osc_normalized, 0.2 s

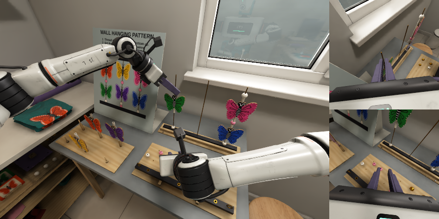R 459 64 798, 64 25 -73, 36 -93 -1, 28. L 648 111 968, 42 -55 -72, -79 -61 0, 8. Base. Camera 154 23 1249, 77 21 -60, 26 -96 0

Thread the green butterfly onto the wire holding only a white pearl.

[0.000, 0.000, 0.000, 0.000, 0.000, 0.000, 0.56, 0.001, -0.001, -0.241, 0.002, -0.001, 0.010, 1.00, 0.000, 0.000, 0.000]
